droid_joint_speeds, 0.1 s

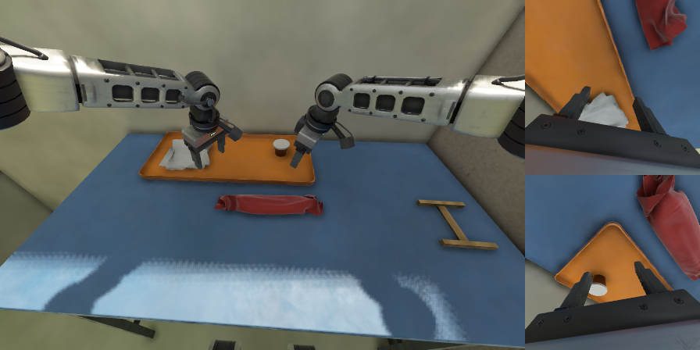R joints 93 23 -105 73 94 -62 -11, 578 -90 91, 22 17 -96, -86 51 -10, 76. L joints 101 25 -117 76 -87 70 -75, 562 176 88, 16 13 -98, -81 59 -6, 76. Torso joints 385. Base. Camera 121 4 460, 70 3 -71, 4 -100 0

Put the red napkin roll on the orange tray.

[0.07, 0.04, -0.01, 0.15, 0.12, -0.46, -0.48, 0.31, 0.03, 0.06, 0.02, 0.24, 0.09, 0.06, 0.80, 0.31, 0.000, 0.000, 0.000, 0.00]
